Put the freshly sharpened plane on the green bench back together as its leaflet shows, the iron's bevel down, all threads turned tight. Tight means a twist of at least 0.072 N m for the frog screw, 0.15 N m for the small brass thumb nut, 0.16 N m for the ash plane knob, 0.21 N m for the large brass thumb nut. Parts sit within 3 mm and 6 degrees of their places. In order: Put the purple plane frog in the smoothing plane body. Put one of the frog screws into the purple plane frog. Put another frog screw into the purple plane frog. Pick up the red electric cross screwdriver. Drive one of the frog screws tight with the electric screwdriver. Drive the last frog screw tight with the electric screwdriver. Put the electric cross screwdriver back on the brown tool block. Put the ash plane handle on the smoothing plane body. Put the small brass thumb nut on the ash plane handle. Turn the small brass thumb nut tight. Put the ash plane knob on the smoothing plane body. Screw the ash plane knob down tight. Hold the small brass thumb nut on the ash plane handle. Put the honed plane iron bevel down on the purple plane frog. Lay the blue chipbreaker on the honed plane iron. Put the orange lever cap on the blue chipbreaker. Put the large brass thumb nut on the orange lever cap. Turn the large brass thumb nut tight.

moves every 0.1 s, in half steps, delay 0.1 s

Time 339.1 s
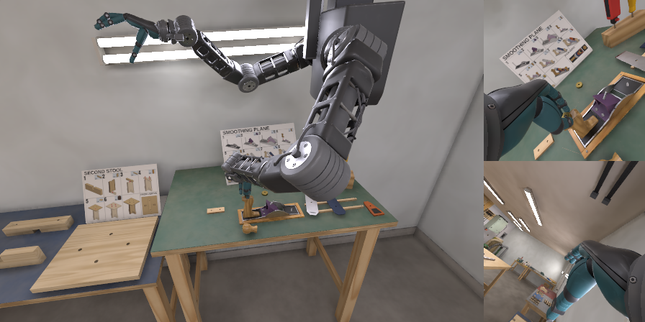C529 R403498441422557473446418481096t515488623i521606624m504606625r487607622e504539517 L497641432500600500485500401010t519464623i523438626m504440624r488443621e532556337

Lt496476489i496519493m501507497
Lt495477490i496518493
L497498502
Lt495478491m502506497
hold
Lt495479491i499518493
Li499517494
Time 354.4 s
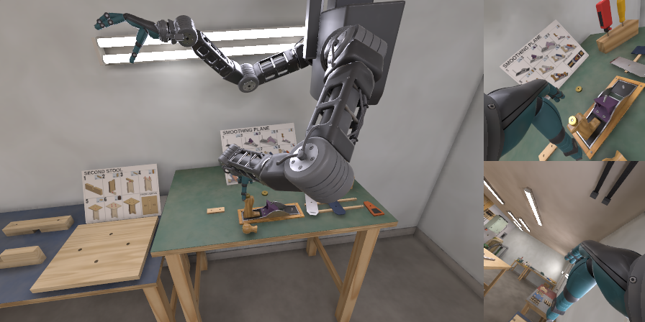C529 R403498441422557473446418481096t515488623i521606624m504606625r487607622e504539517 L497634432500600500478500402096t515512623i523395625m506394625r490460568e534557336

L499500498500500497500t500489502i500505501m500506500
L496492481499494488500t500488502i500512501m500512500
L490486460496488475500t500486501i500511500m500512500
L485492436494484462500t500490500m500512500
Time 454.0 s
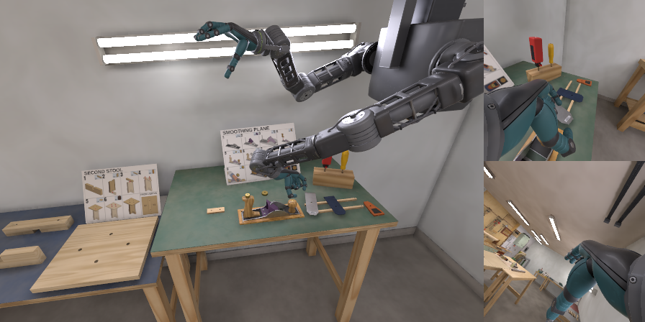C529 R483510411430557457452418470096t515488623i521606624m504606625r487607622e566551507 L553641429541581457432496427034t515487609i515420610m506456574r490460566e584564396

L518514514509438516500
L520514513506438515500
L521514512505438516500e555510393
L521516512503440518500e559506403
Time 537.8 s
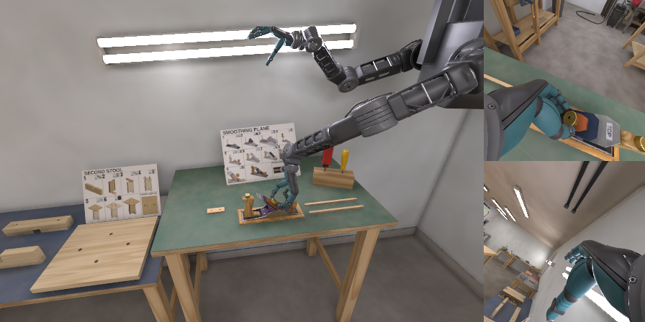C529 R518509490419557489444418492096t515488623i521606624m504606625r487607622e632551544 L529652438430570491441449563035t515479625i524429626m506429625r490459563e597556407

L500498500583418510500
L501500502583418510500
L503504508583416510500
L502502503583416510500
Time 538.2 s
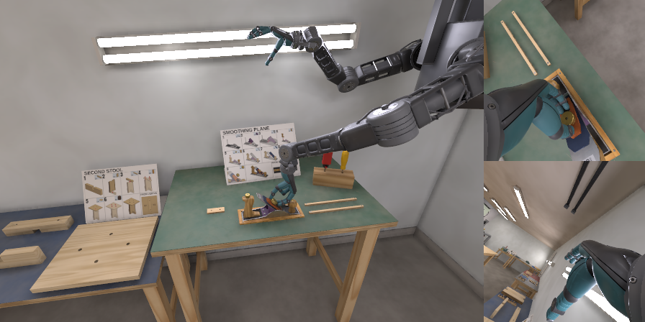C529 R518509489419557488444418492096t515488623i521606624m504606625r487607622e632551544 L528652437430571491430429487034t515478625i524429626m507430625r490460565e600556390

L499498496581416511500
L502500496581418511500t501498499
L502500499580420513500
L502500499568430511500r500500501
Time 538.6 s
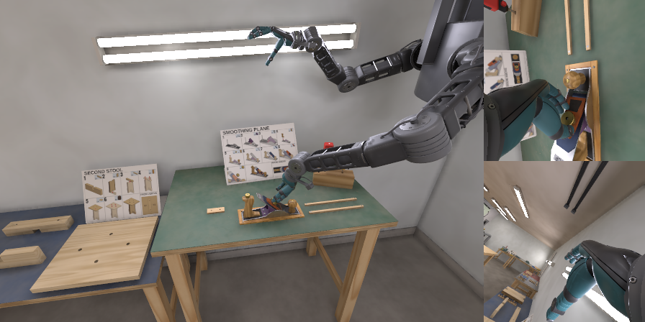C529 R518510489419557488444418492096t515488623i521606624m504606625r487607622e632551544 L528652437430571491464454419033t515477624i524429626m506429625r490460565e609560373

L500500500557442509500
L502502506552450509500
L502502506549454508500
L504500505543458507500
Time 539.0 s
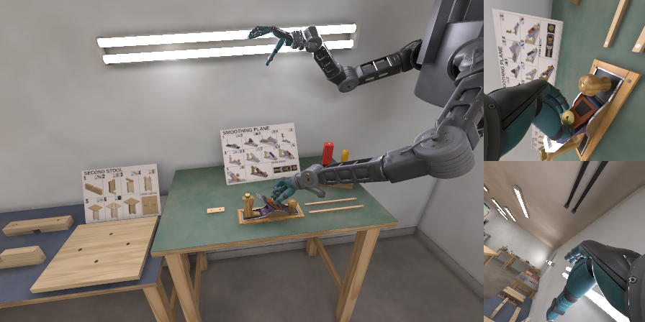C529 R518509489419557488444418492096t515488623i521606624m504606625r487607622e632551544 L528652437430571491504491400033t515477624i524429626m506429625r490460566e619567366

L500498503540460507500
L498500501540460507500
L498502501543456507500
L501502502552448509500t501498501
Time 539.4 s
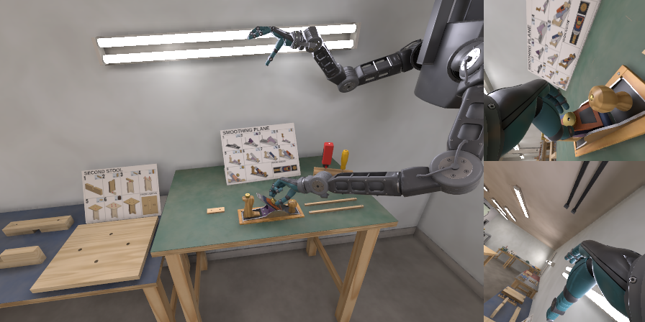C529 R518510489419557488444418492096t515488623i521606624m504606625r487607622e632551544 L528651437430571492531521407034t514478624i524429626m506429625r490460566e636585370

L501502502556442508500
L503504500559438508500
L500504500562434509500t502497500
L501504502567430509500t503497499e552524666
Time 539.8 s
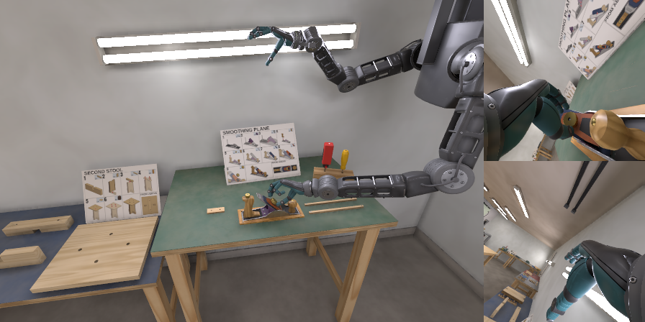C529 R518510489419557488444418492096t515488623i521606624m504606625r487607622e632551544 L528651436430571493561554442034t514478625i524429626m506429625r490460566e656602393

L504504505573424510500t503497499e527504645
L501504502567428509500e505494604
L498506507541456504500e491494552
L492504503514484502500
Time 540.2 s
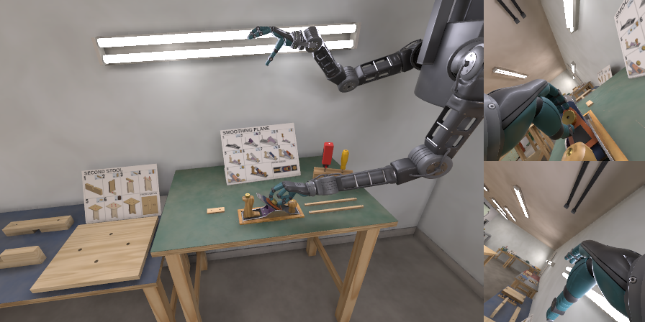C529 R518510490419557489444418492096t515488623i521606624m504606625r487607622e632551544 L529653436430571492571571505032t516476624i524429626m506429625r490460566e663604420

Lt499500500
Lt499500500
L498498507
hold
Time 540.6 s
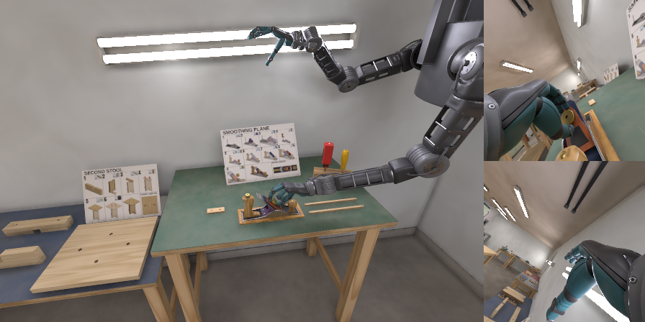C529 R518510490419557489444418492096t515488623i521606624m504606625r487607622e632551544 L529653436430571492570571508033t515477624i524429626m506429625r490460566e662604421

hold
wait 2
L500500503
hold
hold
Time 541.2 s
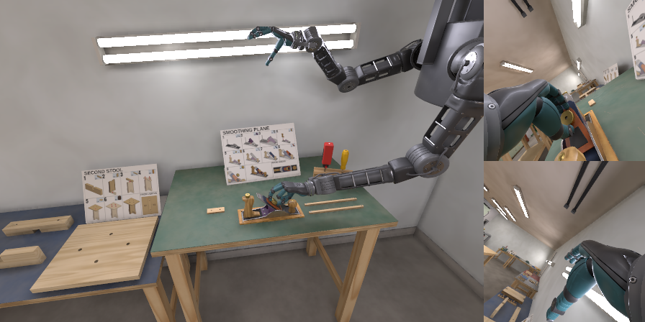C529 R518510489419557489444418492096t515488623i521606624m504606625r487607622e632551544 L528653437430571492570571508033t515477624i524429626m506429625r490460566e662604422

hold
Li500506500m500509500
Lm500510500e499502496
Lt500499500i500506500m500505500
Li500506500m500500499
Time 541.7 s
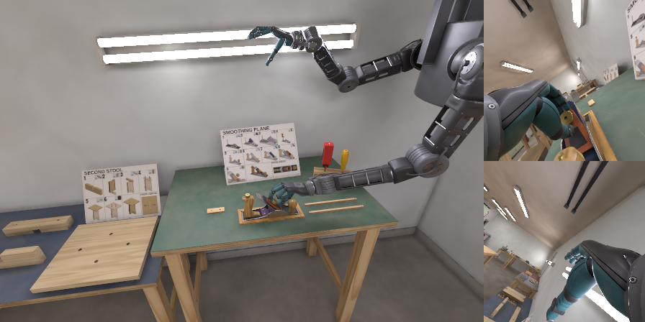C529 R518510489419557489444418492096t515488623i521606624m504606625r487607622e632551544 L528653437430571492570571508028t515477624i524434626m506435626r490460566e661604421

Lt500495499i500502499m500502499
Lt501490498i499503498m500505498r500499498
L500500500r500500497e498500494
Li499504499r500500497e497500492
L498498501489512498500r500500497
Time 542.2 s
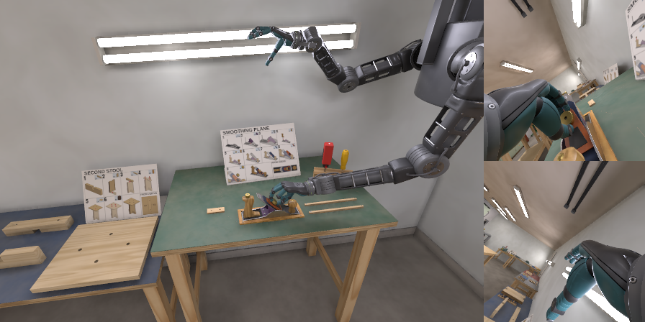C529 R518510489419557489444418492096t515488623i521606624m504606625r487607622e632551544 L528653437430571492570571508026t515476624i524435625m507436625r490459564e661604421

L498498501459542496500r500500497
L498496501431568492500r500500497
L500496503420582490500
L499496506417584490500t499489498m500504499r500499497
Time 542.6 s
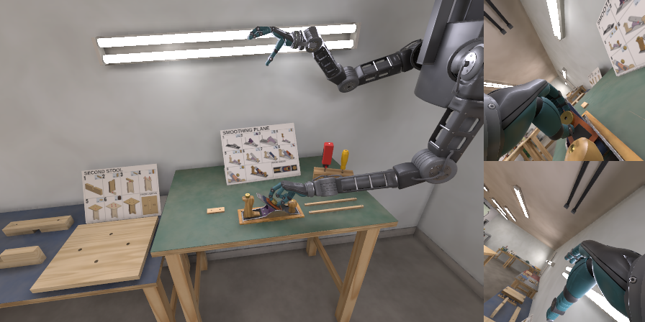C529 R518510489419557489444418492096t515488623i521606624m504606625r487607622e632551544 L528653437430571491570566473025t516477624i523436625m506437625r490460560e661605410

L499496506417586490500t499487498i500504499m500505499e428456359
L499496506419584489500t499487497r500499498
L500498503419584489500r500499499e392420383
L500498503419584489500r500499499
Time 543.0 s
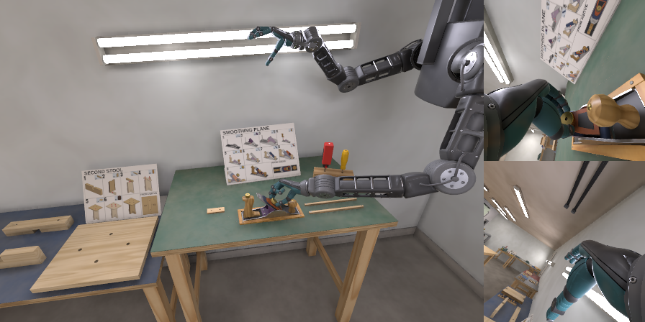C529 R518510489419557489444418492096t515488623i521606624m504606625r487607622e632551544 L528653437430570491538526411025t516477625i524437625m507438625r490458557e649598385

L500498500419584489500r500499499
L498498501420584487500t498487497
L498498501420584487500
L500498503419582489500
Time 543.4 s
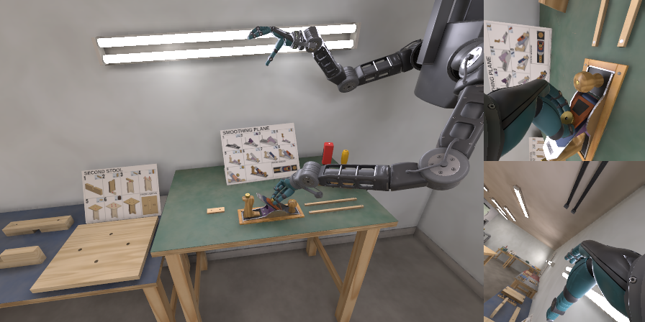C529 R518510489419557489444418492096t515488623i521606624m504606625r487607622e632551544 L528653437429570492481470406025t516476624i524436625m507437626r490457556e629583375

L498498504419582489500
L498500504419584489500
L498500504419584489500
L499500506419584489500
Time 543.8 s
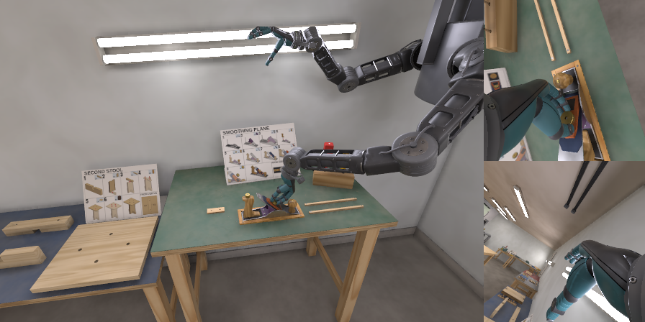C529 R518510489419557489444418492096t515488623i521606624m504606625r487607622e632551544 L528653437430571492437433461025t516476624i524436625m507436626r490457556e614576384

L499500506417584490500
L500502507417584490500
L502504506417584490500
L502504506419584489500
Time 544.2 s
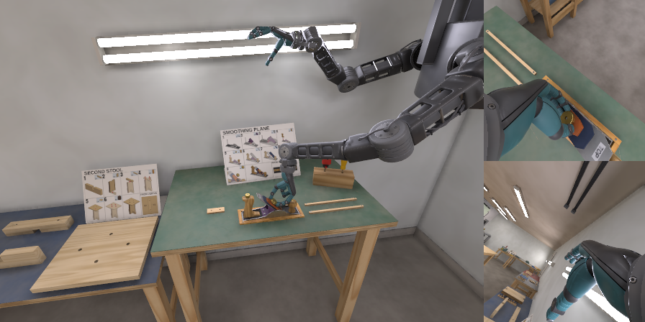C529 R518510489419557489444418492096t515488623i521606624m504606625r487607622e632551544 L528653437430571492433438540025t516476624i524436625m507437626r490457556e606571398

L502504506419584489500
L504506505419584489500
L504506505419584489500
L505506504430572490500t497489498m499506498
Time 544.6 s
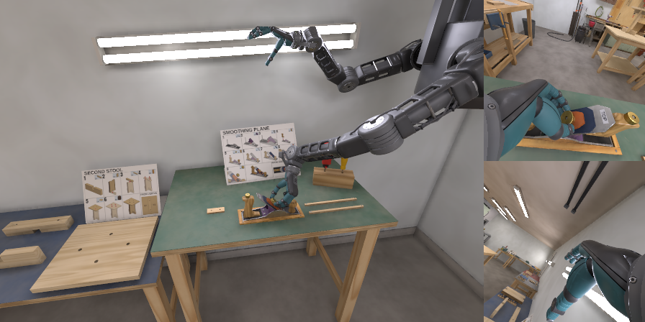C529 R518509489419557489444418492096t515488623i521606624m504606625r487607622e632551544 L528652437430571491471483594025t516476624i524436625m507437626r490457556e604570407

L505508504461542494500
L504508505488516497500
hold
hold
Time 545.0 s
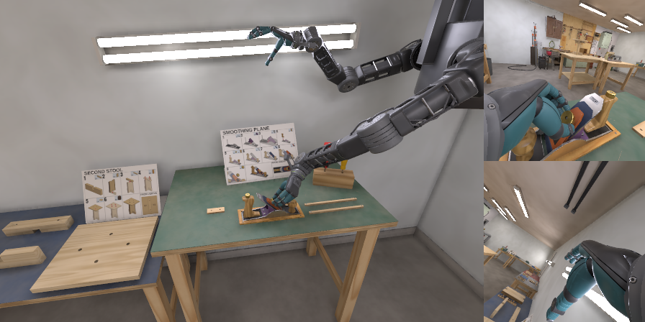C529 R518509489419557489444418492096t515488623i521606624m504606625r487607622e632551544 L528652437429570491503515599024t517476624i524436625m506437626r490457556e604570408

L506506505t497493498i499503499m500503498
L508504504t500499500i500501500m500501500
L509504506t500502500i500498500m500498500e495494504
L509502506506496501500t500504500i500496500m500496500e492488506
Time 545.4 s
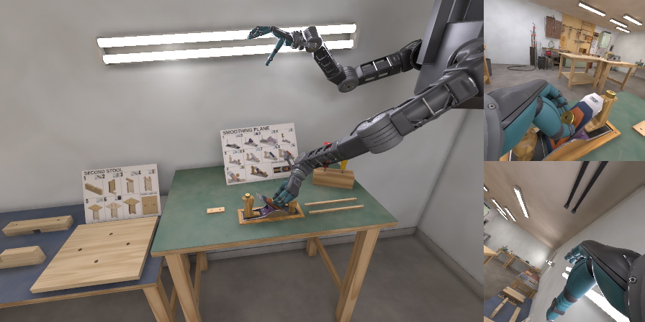C529 R518509489419557489444418492096t515488623i521606624m504606625r487607622e632551544 L528652437430571491503515599026t517477625i524435625m506437626r490457556e604570407

L506500508532468503500e492488506
L500498507562438509500t500501500i500498500m500497500e496494498
L498498507578420511500t499498500i500498500m500495500r500501502
L500500503583416510500i500498500m500496500r500501503
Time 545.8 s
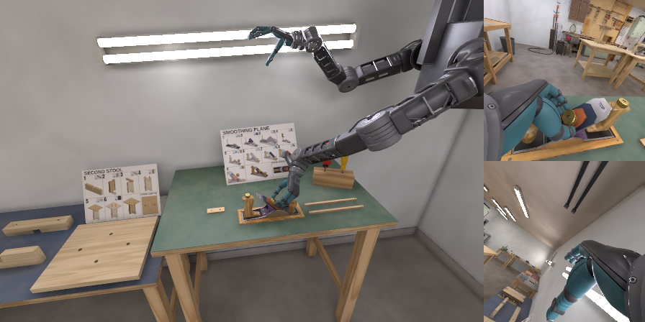C529 R518510490419557489444418492096t515488623i521606624m504606625r487607622e632551544 L529652438429570492476487596033t517480624i524431625m506432625r490457556e603568408

L500498503582416509500
L497496502582416509500r500501504
L498496501581418511500r500501505
L499498498581418511500i499500500r500501505
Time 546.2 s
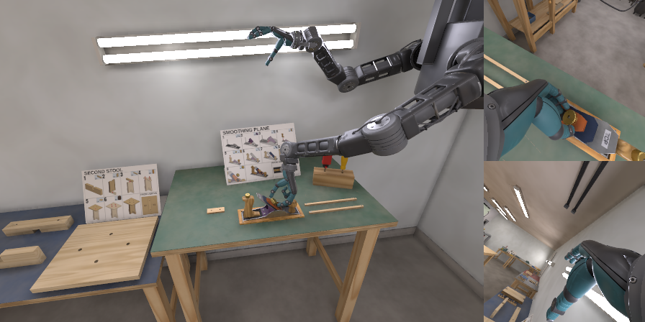C529 R518509490419557489444418492096t515488623i521606624m504606625r487607622e632551544 L529652438430571491434440546034t516478624i524429625m506429626r490459560e604568401

L500498500583418510500r500501504
L502502506583418510500
L501500502581418511500r500500501
L498498497581418511500t499499500
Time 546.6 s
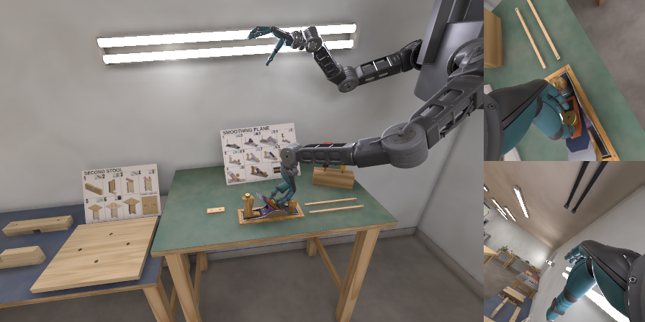C529 R518510490419557489444418492096t515488623i521606624m504606625r487607622e632551544 L529652438430571491435432467034t516478624i523429625m506429625r490460565e610571386

L499498498581418511500
L500500500581418511500r500500501
L500500500581418511500
L502502499582418513500
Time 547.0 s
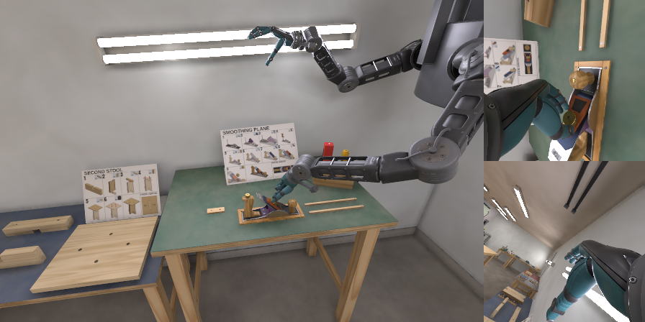C529 R518510489419557488444418492096t515488623i521606624m504606625r487607622e632551544 L528652437430571491477466409033t515477624i523429625m506429626r490460566e622576373

L502500503582418513500
L503500508582418513500
L502500506582420513500
L503504500580420513500
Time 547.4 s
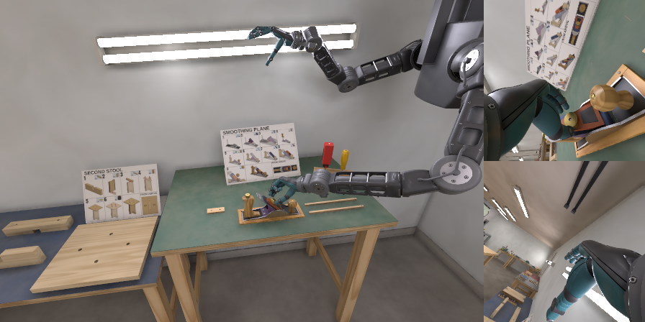C529 R518510489419557488444418492096t515488623i521606624m504606625r487607622e632551544 L528651437430571492533523409035t513479625i523429625m506429626r490460566e640590375

L503506498578418511500t503497500
L504508499578416511500t504497500
L504506502578416511500t504497500e545516659
L504506505577418509500e515500614
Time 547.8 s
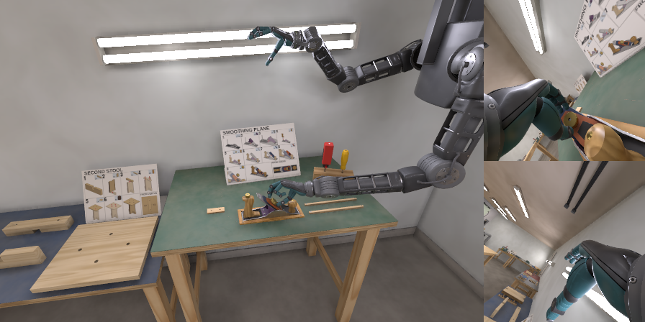C529 R518510489419557489444418492096t515488623i521606624m504606625r487607622e632551544 L528652436430571493568564465035t513479625i523429625m506429626r490460566e660605405

L499508506552444506500t503496499
L496508505521474502500e485496514
L495504504e489498496
L497500502498500501500e495500496
